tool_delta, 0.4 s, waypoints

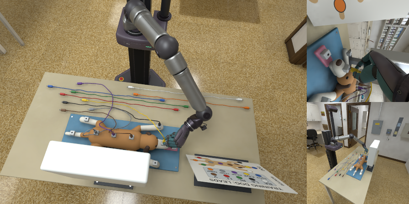R 114 954 246, -81 59 5, -11 -7 -99, 2, tips 16 34 124, 16 58 126, 6 45 63, -10 43 56, -22 41 51. Base. Camera 1079, 5 90 44, 100 -5 0

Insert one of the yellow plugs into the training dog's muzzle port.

R504499502500500500498t502513496i502487495m500500501r500500500l500500500 B500500500
